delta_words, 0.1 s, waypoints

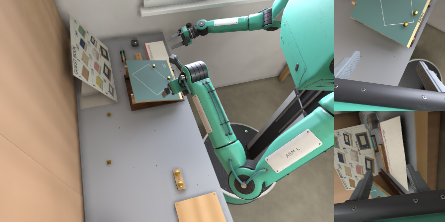R 63 956 1074, -88 41 -23, 40 91 10, 64. L 72 762 580, -21 91 37, 86 0 50, 110. Base. Camera 1019, 3 85 53, 100 -4 0

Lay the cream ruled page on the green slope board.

R left 3 down 1 tipaway 0 L left 1 down 1 near 1 tipaway 0 B500500500
